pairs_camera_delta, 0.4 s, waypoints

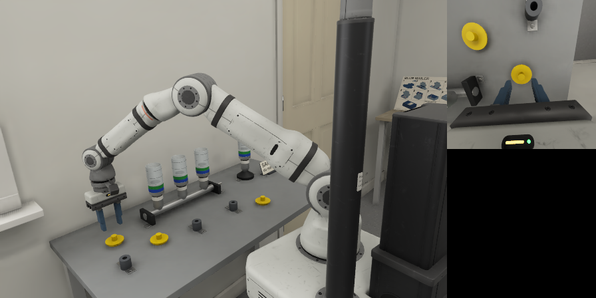R -355 235 1028, 7 95 30, -72 26 -65, 42. Base. Camera 585, -6 -95 -30

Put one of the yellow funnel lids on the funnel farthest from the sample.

position x=+1 y=+9 z=+3 rotation rx=+0.3 ry=-0.2 rz=+0.4 grip=-3 | base forward=+0 left=+0 turn_left=+0.0
